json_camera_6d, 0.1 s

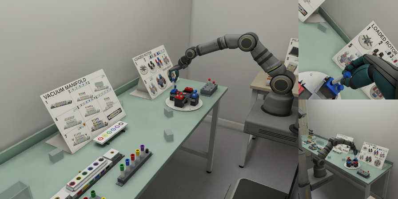R 153 -119 1574, 1 90 43, -85 -22 47, 5, tips 12 31 105, 20 49 106, 5 46 106. Base. Camera 1523, -1 -90 -43
{"arm": {"position": [0.153, -0.119, 1.574], "rotation": [-0.520, 0.375, -0.768, -0.854, -0.216, 0.473], "gripper": 0.005, "thumb": [0.012, 0.031, 0.105], "index": [0.020, 0.049, 0.106], "middle": [0.005, 0.046, 0.106]}, "base": [0.000, 0.000, 0.000]}

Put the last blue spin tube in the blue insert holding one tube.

{"arm": {"position": [0.154, -0.117, 1.575], "rotation": [-0.520, 0.370, -0.770, -0.854, -0.233, 0.465], "gripper": 0.000, "thumb": [0.013, 0.037, 0.103], "index": [0.019, 0.046, 0.105], "middle": [0.005, 0.045, 0.105]}, "base": [0.000, 0.000, 0.000]}
